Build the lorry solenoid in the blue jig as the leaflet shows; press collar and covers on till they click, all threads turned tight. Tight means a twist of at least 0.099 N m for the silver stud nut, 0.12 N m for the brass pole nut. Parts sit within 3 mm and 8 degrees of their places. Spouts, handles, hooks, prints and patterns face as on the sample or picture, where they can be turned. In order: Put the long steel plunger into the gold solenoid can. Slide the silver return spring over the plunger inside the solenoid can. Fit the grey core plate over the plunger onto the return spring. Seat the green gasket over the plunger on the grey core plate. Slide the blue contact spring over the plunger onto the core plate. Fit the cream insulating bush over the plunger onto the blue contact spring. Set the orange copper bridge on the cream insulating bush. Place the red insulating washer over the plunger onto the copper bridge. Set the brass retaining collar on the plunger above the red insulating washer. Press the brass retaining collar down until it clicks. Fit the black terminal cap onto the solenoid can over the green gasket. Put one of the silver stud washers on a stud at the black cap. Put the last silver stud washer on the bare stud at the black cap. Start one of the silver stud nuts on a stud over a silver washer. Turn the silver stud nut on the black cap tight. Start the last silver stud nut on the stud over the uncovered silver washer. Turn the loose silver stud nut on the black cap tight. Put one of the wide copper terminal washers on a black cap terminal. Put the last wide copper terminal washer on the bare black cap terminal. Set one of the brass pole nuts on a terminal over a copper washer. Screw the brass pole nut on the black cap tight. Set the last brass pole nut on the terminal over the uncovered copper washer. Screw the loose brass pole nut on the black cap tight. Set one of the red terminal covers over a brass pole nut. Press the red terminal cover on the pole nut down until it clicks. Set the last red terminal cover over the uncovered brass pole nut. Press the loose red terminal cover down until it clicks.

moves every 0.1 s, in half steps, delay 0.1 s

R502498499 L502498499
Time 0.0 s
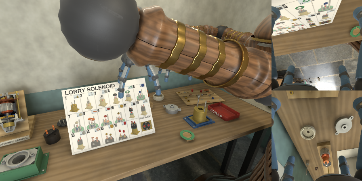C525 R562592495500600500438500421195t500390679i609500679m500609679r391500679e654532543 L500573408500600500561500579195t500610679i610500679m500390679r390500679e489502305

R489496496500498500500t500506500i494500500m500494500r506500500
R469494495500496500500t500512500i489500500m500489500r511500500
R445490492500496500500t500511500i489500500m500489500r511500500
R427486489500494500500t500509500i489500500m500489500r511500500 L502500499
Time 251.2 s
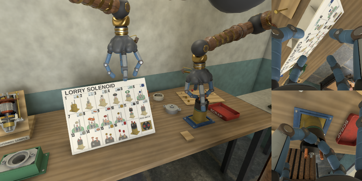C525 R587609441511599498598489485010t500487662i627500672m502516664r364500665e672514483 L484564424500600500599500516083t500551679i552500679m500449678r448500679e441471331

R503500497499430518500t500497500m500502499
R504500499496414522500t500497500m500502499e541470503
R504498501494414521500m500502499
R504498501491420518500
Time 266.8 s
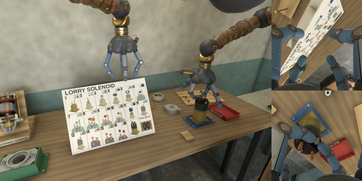C525 R587609441494600495581507558015t500483661i636500665m499518663r363500664e682505483 L484563424500600500599500516083t500551679i552500679m500449678r448500679e441471331

R504500501493460510500t500499501i507500495r494500496
Ri508500494r494500495
R502498499t500498501r496500496
Rt500499501i503500497r496500497
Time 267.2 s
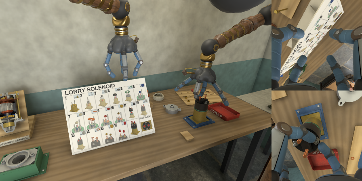C525 R587609441490599489563515576016t500483662i644500660m499518663r358500660e685503483 L484563424500600500599500516083t500551679i552500679m500449678r448500679e441471331

hold
Rm501499500
Rt500505500m501495500
hold
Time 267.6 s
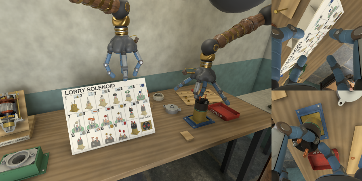C525 R587609441490599489564515576017t500482663i646500658m500518663r354500657e685504483 L484563424500600500599500516083t500551679i552500679m500449678r448500679e441471331

R502498499501504498500t500505500m500495500
R502498499502506499500t500499500m500495500
R502500499503518497500t500503497i499500501m500495496
R503500497506536493500t500510493i494500505m500487489r504500503
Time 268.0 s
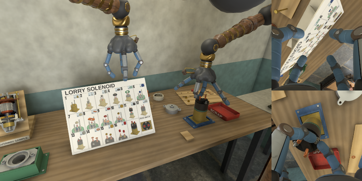C525 R587609441491599490567513573009t500485664i646500657m500513664r354500658e685504483 L484563424500600500599500516083t500551679i552500679m500449678r448500679e441471331

R501500496510554488500t500516488i492500506m500480481r507500506
R501500496511570482500t500516488i492500506m499478480r510500508
R501500498510580480500i492500506m498476479r508500506
R501500498507590477500i492500506r506500504
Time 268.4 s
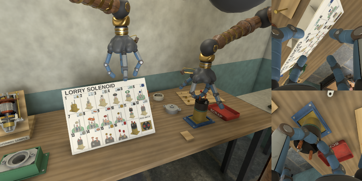C525 R587609441499600499593501537007t500487662i638500664m501514663r365500667e677510483 L484563424500600500599500516083t500551679i552500679m500449678r448500679e441471331

R501500498503598474500t500512491i494500504m499478482r501500501
R502500499501568482500t500505497i500500499m499490493r497500498
R502500499500522494500t500499500i505500496m499500499r494500496
R504502499501482504500m498501499
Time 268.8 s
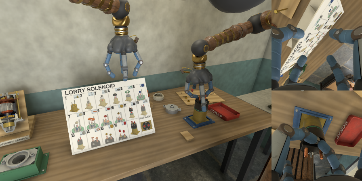C525 R587608441513599498597487482008t500487662i632500667m503515664r370500670e671515482 L484564424500600500599500516083t500551679i552500679m500449678r448500679e441471331

R504502499501456511500t500498500m498502499e513486504
R504500499499434518500t500497500m498502499
R504500499495418524500t500496500m499504500
R504498499493414523500
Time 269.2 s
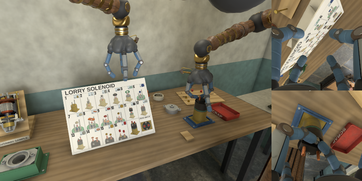C525 R587609441504600500598496520013t500485662i637500664m501517663r367500668e677510483 L484563424500600500599500516083t500551679i552500679m500449678r448500679e441471331

R504498499490418520500i503500498r496500497
R504498501487422517500t500499501i506500496r492500494e542476500
R502498501488442513500i506500496m500499499r493500495
R502498501494474507500i505500496r494500495
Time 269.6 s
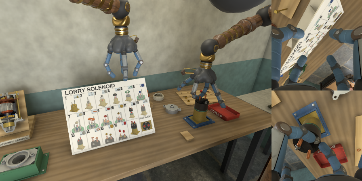C525 R587609441492599491569512572018t500482662i641500661m501520664r362500665e684504483 L484563424500600500599500516083t500551679i552500679m500449678r448500679e441471331

Ri503500497m499499499r494500495
Rr494500495
hold
R502500499503518497500i501500499e501522496
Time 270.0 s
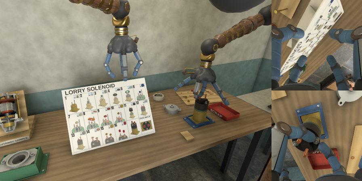C525 R587609441491599489564514576017t500482663i645500658m500519663r355500659e685504483 L484564424500600500599500516083t500551679i552500679m500449678r448500679e441471331

R503500497509548492500
R503498497513572485500i501500500e474538497
R501498496512582481500
R499500498510576480500t500504500m500496500
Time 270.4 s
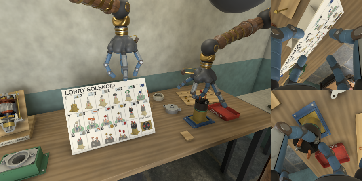C525 R587609441496600497589504545017t500482663i647500657m500519663r355500659e681512482 L484563424500600500599500516083t500551679i552500679m500449678r448500679e441471331

R501500498506544487500t500505500m500495500
Rt500505500
Rt500505500m501500500
Rt500501499m500498498
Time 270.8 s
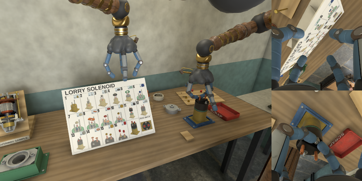C525 R587609441504600500598496519010t500486663i646500657m500515663r355500659e677514482 L484564424500600500599500516083t500551679i552500679m500449678r448500679e441471331

Rt500506495i497500502m500489492r501500501
Rt500512489i494500505m500480485r505500504
Rt500515487i493500506m500478482r509500507
Ri492500506m500479483r509500507
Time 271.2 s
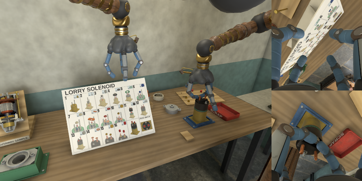C525 R587609441504600501598496519007t500487662i641500662m500513662r360500663e677514482 L484563424500600500599500516083t500551679i552500679m500449678r448500679e441471331

Ri492500506r508500506
R502498499500502500500i492500506r508500506
Ri492500505r508500505
R502500499501506498500t500515487i492500505r508500505
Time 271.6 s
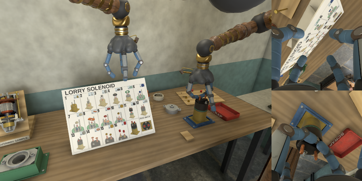C525 R587609441504600500598496519007t500487662i632500669m500513662r370500670e677514482 L484564424500600500599500516083t500551679i552500679m500449678r448500679e441471331

R502500501501518496500i492500505r506500504
R500498500502528492500i492500505r507500504
R502500501500532492500i492500504r505500502
R502500501500534492500i495500503r502500501
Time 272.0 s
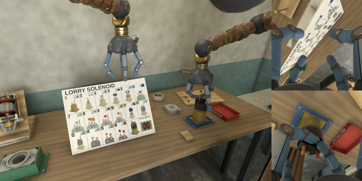C525 R587609441509600500600491501007t500487662i622500675m501514662r378500675e674516482 L484563423500600500599500516083t500551679i552500679m500449678r448500679e441471331

R502500501500534492500i497500501m498478482r502500501
R502500501500528492500i497500501r504500502e491520495
R502500501499516496500i498500501r503500501
Rt500510492m498485489r501500500
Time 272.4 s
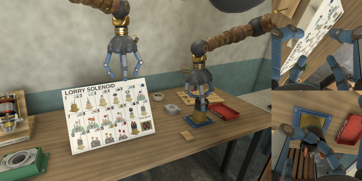C525 R587609441514599497597486482007t500487662i618500676m502514663r381500676e672519481 L484564424500600500599500516083t500551679i552500679m500449678r448500679e441471331

Rt500502498i501500500m499496497r497500499
Rt500499500i501500499m500501500r497500499
Rt500498500
Rt500497500m500502500
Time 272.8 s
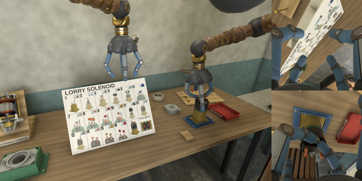C525 R587609441514599497597486481009t500486662i618500676m501515663r378500675e672519481 L484563424500600500599500516083t500551679i552500679m500449678r448500679e441471331

Rt500497500i501500500m500503500
Rt500497500m500504500
hold
Ri509500495r491500494
Rt500499500i516500490m499500500r486500491
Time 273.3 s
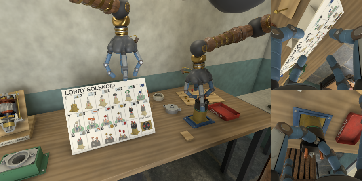C525 R587609441514599497597486481017t500482662i620500676m501519663r378500675e672519481 L484564424500600500599500516083t500551679i552500679m500449678r448500679e441471331

Ri520500486r481500487
Ri515500489r485500489
Ri512500491r489500492
R502498499501494502500r494500495
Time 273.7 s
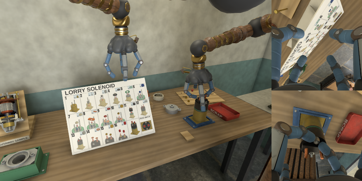C525 R587609441514599497597486481017t500482663i640500662m501519663r359500662e672519481 L484563424500600500599500516083t500551679i552500679m500449678r448500679e441471331

R504498499500478506500i504500497r496500497
R504500499502468509500t500503500i501500499m499496500r498500498
R502500499502478507500t500505500m499495500
hold
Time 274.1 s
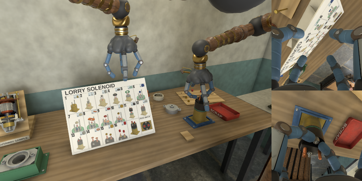C525 R587609441510600500599490497014t500483663i645500658m500517663r355500659e674517482 L484563424500600500599500516083t500551679i552500679m500449678r448500679e441471331

Rt500505500m500495500
Rt500501499m500498498
Rt500507494i499500500m500488490r499500499
Rt500512488i496500503m500479481r502500502
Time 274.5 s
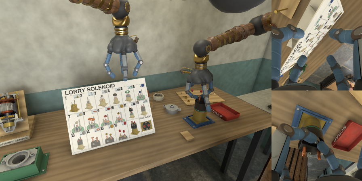C525 R587609441509600500600491498008t500487662i643500661m500514662r359500662e674517482 L484564424500600500599500516083t500551679i552500679m500449678r448500679e441471331

Rt500515486i493500506m500475478r506500505
R502498499t500515487i494500505m500476480r507500505
Ri495500503r508500506
Ri495500503r506500504
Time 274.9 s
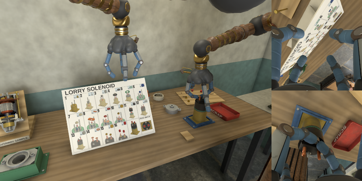C525 R587609441509600500600491498007t500487662i633500668m500513662r366500668e674517482 L484563424500600500599500516083t500551679i552500679m500449678r448500679e441471331

Ri497500502r507500504
Rt500516486r505500503
R502498499501502498500i503500498r506500504
R502498499499506498500r507500504
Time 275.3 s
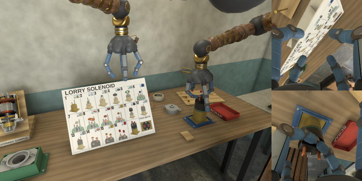C525 R587609441510600500599490497007t500487662i626500673m500513662r373500672e674517482 L484563424500600500599500516083t500551679i552500679m500449678r448500679e441471331

R502500501499510498500r505500503
R502500501501512498500r502500501
R502500499501514496500r502500500
R502500501499514496500
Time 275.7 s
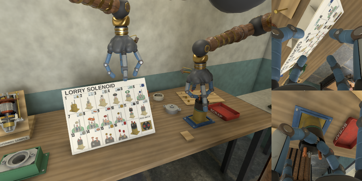C525 R587609441512599499599488489007t500487662i626500673m501513662r378500675e673518481 L484563423500600500599500516083t500551679i552500679m500449678r448500679e441471331

R502500501499514498500
R502500501501512498500r505500502
R502500501501508498500
Rt500511491i502500499m499483487r503500501
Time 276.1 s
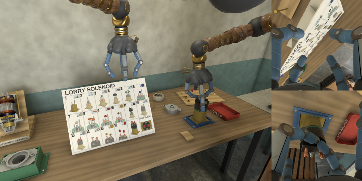C525 R587609441514599497597486481007t500487662i626500673m501514662r383500676e672519481 L484563423500600500599500516083t500551679i552500679m500449678r448500679e441471331

Rt500503498i501500500m500496497r498500499
Rt500499500m500501500r496500498
Rt500498500
Rt500497500m500502500
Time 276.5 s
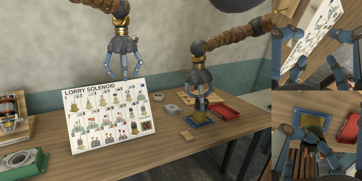C525 R587609441514599497597486481009t500486662i626500673m501515662r381500675e672519481 L484564424500600500599500516083t500551679i552500679m500449678r448500679e441471331

Rt500497500m500503500
Rt500497500i502500499m500504500r498500499
hold
Ri507500495r491500496
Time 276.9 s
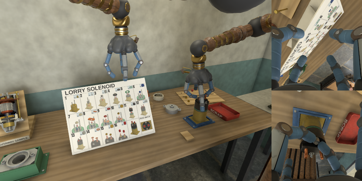C525 R587609441514599497597486481016t500483662i627500673m501518662r379500674e672519481 L484564424500600500599500516083t500551679i552500679m500449678r448500679e441471331

Ri512500491r484500491
Ri513500490m499500500r482500488
Ri511500491r486500490
Ri509500493r490500492
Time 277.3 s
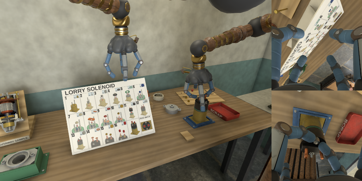C525 R587609441514599497597486481017t500482662i639500663m500519662r361500663e672519481 L484563424500600500599500516083t500551679i552500679m500449678r448500679e441471331

R502498499501488504500t500499501i506500495r494500495
R505498497501452513500i504500496r497500497
R505498497498420520500r496500497
R504498499495412524500i504500497
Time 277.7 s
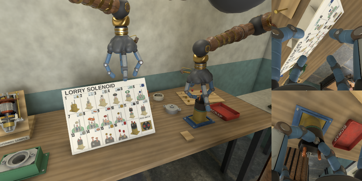C525 R587609441506600500599494514018t500481663i642500661m500519662r357500660e675514482 L484564424500600500599500516083t500551679i552500679m500449678r448500679e441471331

R504498499493414525500i505500496r497500497
R506500500489418522500e552470500
R504500501486422519500
R501498502488442513500t500505500m500496501
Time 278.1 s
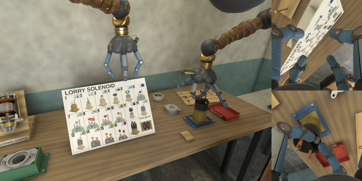C525 R587609441492599492571511569018t500481663i646500658m500519662r354500657e685507483 L484563424500600500599500516083t500551679i552500679m500449678r448500679e441471331

R502498501494474507500
Rt500505500m500495500
Rt500500499m500494499
Rm500494499
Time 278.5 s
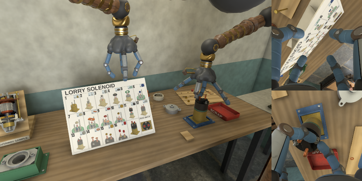C525 R587609441491599488562515577009t500485664i646500657m500514663r354500657e686506483 L484564423500600500599500516083t500551679i552500679m500449678r448500679e441471331

Rt500505497i499500501m500495496r501500501
Rt500512492i496500504m500486488r507500506
Rt500518487i493500506m500478479
Rt500518486i491500507m500475477r508500506
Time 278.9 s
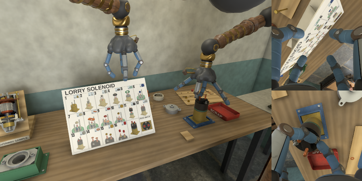C525 R587609441490599488562515577007t500487662i642500661m500514663r359500661e686506483 L484563424500600500599500516083t500551679i552500679m500449678r448500679e441471331

Ri490500508m500474476r508500506
Ri493500505r508500506
Ri496500502r508500505
R502500501500502500500i498500501r508500505
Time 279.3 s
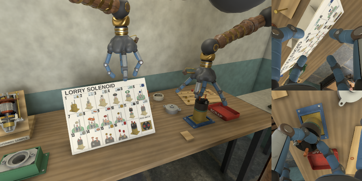C525 R587608441491599488562515577007t500487662i630500670m500514664r368500668e686506483 L484564424500600500599500516083t500551679i552500679m500449678r448500679e441471331

Ri496500503r508500505
R502500499502508499500i493500504m500474475r508500505
R502500499502514499500i495500503r509500505
R502500499503518497500i499500500
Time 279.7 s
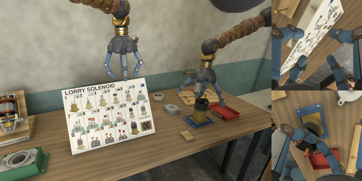C525 R587608441491599490566514573007t500487662i624500674m500514664r377500674e686506483 L484563424500600500599500516083t500551679i552500679m500449678r448500679e441471331

R502500501503518497500t500516487i498500501r505500502
R502500501503518497500r504500502
R502500501503520497500i496500502m499473474
R502500501503520497500
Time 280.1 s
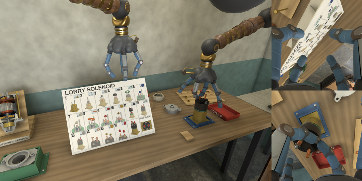C525 R587608441493599493576510564007t500487662i622500674m502514664r383500677e684507483 L484563423500600500599500516083t500551679i552500679m500449678r448500679e441471331

R502500501503518497500
R502502501503518497500i498500501m497473473r501500500
R502502501503520497500e492514498
R501502502503516497500
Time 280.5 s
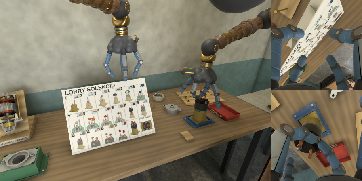C525 R587608441494600496584507553007t500487662i620500676m502514664r385500677e683509482 L484563423500600500599500516083t500551679i552500679m500449678r448500679e441471331

hold
Rt500508494m498484488
Rt500499500i501500500m500499500
Rm500501500
Rt500498500m500502500
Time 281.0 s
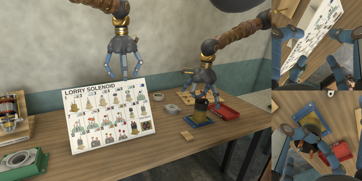C525 R587608441495600497586506551008t500486662i620500676m502514664r385500677e683510482 L484563424500600500599500516083t500551679i552500679m500449678r448500679e441471331

Rt500498500i499500500m500503500
R502500499t500497500m500503500
Rt500496500m500504500
Rt500496500
